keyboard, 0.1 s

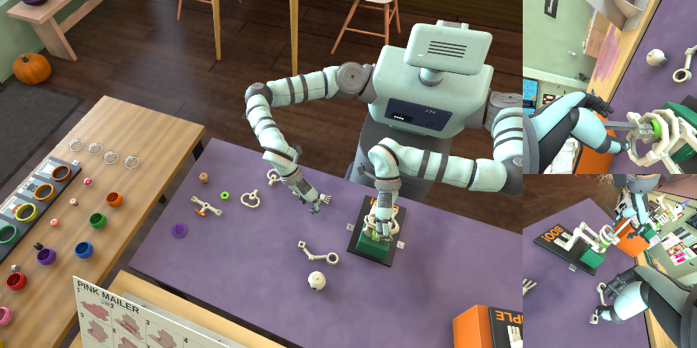R 76 948 532, 1 100 0, 72 0 -69, 21, tips 13 23 105, 18 57 106, 4 56 105. L 283 912 436, 33 92 -20, 35 7 93, 52, tips 13 -10 105, 19 -74 106, 3 -76 105. Base. Camera 1098, -6 82 56, 100 7 0

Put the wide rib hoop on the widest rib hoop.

L> d8 r12 s8 i1 e3 j1 z10 thumb 0 -1 0
